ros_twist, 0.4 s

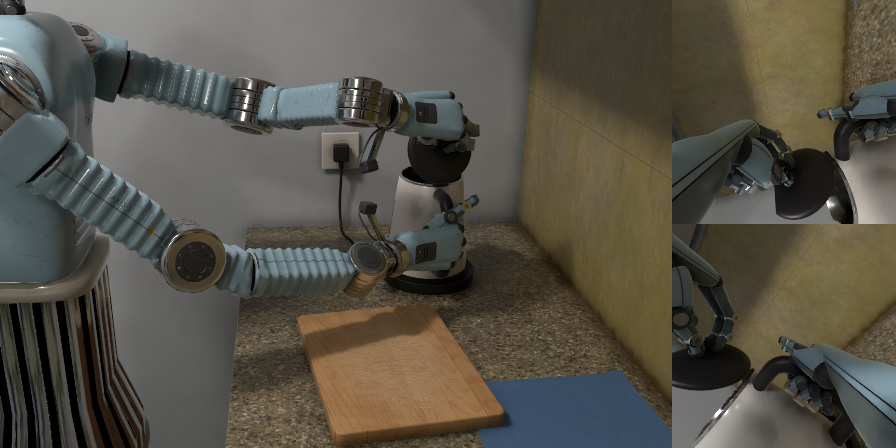R 687 150 153, 5 100 2, 100 -5 1, 0, tips 67 134 67, 24 71 68, 6 70 66, -13 70 64, -30 73 75. L 678 154 293, 1 86 -51, -100 0 -2, 8, tips 17 -77 125, 26 -101 128, 7 -101 127, -10 -64 57, -22 -62 51. Camera 396 -1127 635, 7 93 -36, 100 -7 0

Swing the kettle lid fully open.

right_twist: {linear: {x: 0.000, y: 0.000, z: 0.000}, angular: {x: 0.00, y: 0.00, z: 0.00}}
right_gripper: {position: 0.000}
right_thumb: {thumb_x: 0.000, thumb_y: 0.000, thumb_z: 0.000}
right_index: {index_x: 0.000, index_y: 0.000, index_z: 0.000}
right_middle: {middle_x: 0.000, middle_y: -0.001, middle_z: -0.005}
right_ring: {ring_x: 0.000, ring_y: 0.000, ring_z: 0.000}
right_little: {little_x: 0.000, little_y: 0.000, little_z: 0.000}
left_twist: {linear: {x: -0.001, y: 0.000, z: 0.002}, angular: {x: 0.43, y: 0.00, z: 0.01}}
left_gripper: {position: 0.000}
left_thumb: {thumb_x: 0.000, thumb_y: 0.000, thumb_z: 0.000}
left_index: {index_x: 0.000, index_y: 0.000, index_z: 0.000}
left_middle: {middle_x: 0.000, middle_y: 0.000, middle_z: 0.000}
left_ring: {ring_x: 0.000, ring_y: 0.000, ring_z: 0.000}
left_little: {little_x: 0.000, little_y: 0.000, little_z: 0.000}
